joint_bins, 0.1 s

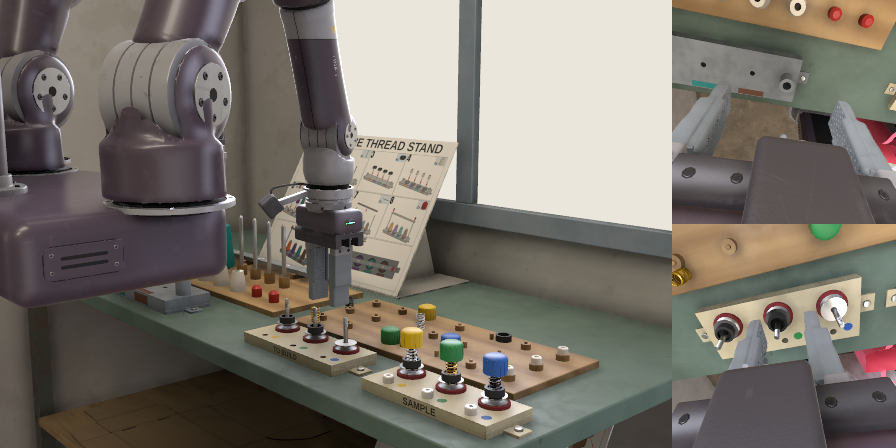R joints -24 29 34 97 2 20 25, 389 -38 83, 0 1 -100, -4 -100 -1, 38. L joints 20 16 25 104 0 35 -20, 395 311 190, 0 0 -100, 0 -100 0, 94. Torso joints 745. Base. Camera -360 -944 385, 63 75 -17, 76 -65 -1

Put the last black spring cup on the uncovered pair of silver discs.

137 135 124 119 127 135 132 102 128 128 128 128 128 128 128 255 128 128 128 128
